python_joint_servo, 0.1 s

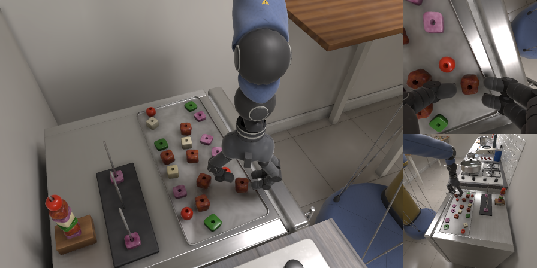R joints 94 21 -113 98 -68 1 11, 745 -31 886, 0 0 -100, -91 41 0, 40, tips 0 -32 159, 15 30 161, -15 31 160. Torso joints 773. Camera 971 361 1548, -20 -64 -74, -95 31 -1
arm.servo_j([1.648, 0.365, -1.973, 1.715, -1.191, 0.010, 0.185])
arm.gripper.move(0.040)
arm.move_thumb(0.000, -0.032, 0.159)
arm.move_index(0.015, 0.030, 0.161)
arm.move_middle(-0.015, 0.031, 0.160)
torso.move(0.773)

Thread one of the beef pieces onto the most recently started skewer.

arm.servo_j([1.627, 0.362, -1.980, 1.702, -1.177, -0.010, 0.177])
arm.move_middle(-0.015, 0.030, 0.160)
